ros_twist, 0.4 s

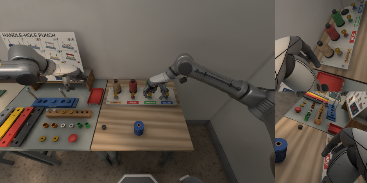R 532 -87 157, -22 6 -97, 16 99 2, 41, tips 12 11 130, 16 90 131, 7 47 80, -11 44 72. L 549 301 223, 0 0 -100, -71 71 0, 24, tips 15 -23 122, 17 -79 124, 7 -47 80, -11 -43 71. Base. Head 0 48. Camera 134 1 649, 67 0 -75, 0 -100 0

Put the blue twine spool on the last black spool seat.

right_twist: {linear: {x: -0.184, y: 0.121, z: -0.056}, angular: {x: -0.03, y: -0.13, z: 0.48}}
right_gripper: {position: 0.042}
right_thumb: {thumb_x: 0.000, thumb_y: 0.000, thumb_z: 0.000}
right_index: {index_x: 0.000, index_y: 0.000, index_z: 0.000}
right_middle: {middle_x: 0.000, middle_y: 0.000, middle_z: 0.000}
right_ring: {ring_x: 0.000, ring_y: 0.000, ring_z: 0.000}
left_twist: {linear: {x: 0.000, y: 0.000, z: 0.000}, angular: {x: 0.00, y: 0.00, z: 0.00}}
left_gripper: {position: 0.024}
left_thumb: {thumb_x: 0.000, thumb_y: 0.000, thumb_z: 0.000}
left_index: {index_x: 0.000, index_y: 0.000, index_z: 0.000}
left_middle: {middle_x: 0.000, middle_y: 0.000, middle_z: 0.000}
left_ring: {ring_x: 0.000, ring_y: 0.000, ring_z: 0.000}
cmd_vel: {linear: {x: 0.000, y: 0.000}, angular: {z: 0.000}}
head: {pan: 0.00, tilt: 0.00}
